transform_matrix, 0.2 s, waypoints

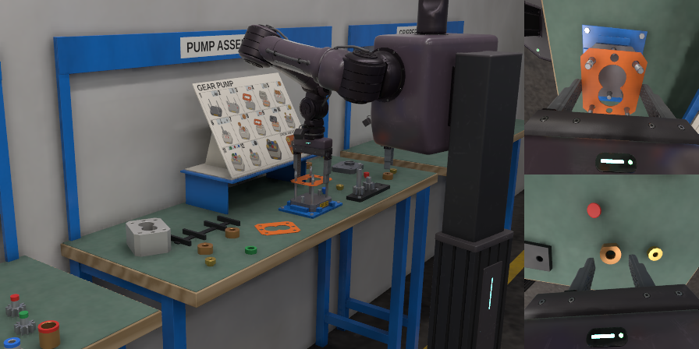R 508 -430 905, 0 0 -100, 51 -86 0, 52. L 430 24 949, 0 1 -100, 97 23 0, 91. Base. Camera -902 1316 1444, 75 -62 -26, -64 -77 1
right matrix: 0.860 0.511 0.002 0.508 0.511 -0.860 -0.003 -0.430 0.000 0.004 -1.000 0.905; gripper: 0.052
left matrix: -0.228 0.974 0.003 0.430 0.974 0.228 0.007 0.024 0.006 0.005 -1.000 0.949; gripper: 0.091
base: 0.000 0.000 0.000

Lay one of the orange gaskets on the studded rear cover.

left matrix: -0.228 0.974 0.004 0.430 0.974 0.228 0.006 0.024 0.005 0.005 -1.000 0.928; gripper: 0.079
